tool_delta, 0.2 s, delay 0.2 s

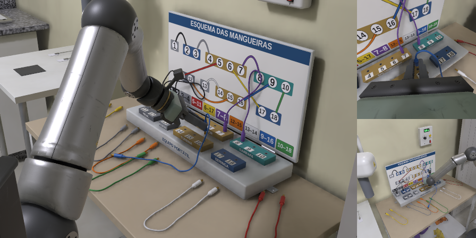R 72 520 1052, 81 57 10, 13 0 -99, 10. Base. Camera 639, 0 43 90, 100 -1 0

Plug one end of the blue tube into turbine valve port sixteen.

R491500505500500500490 B500500500
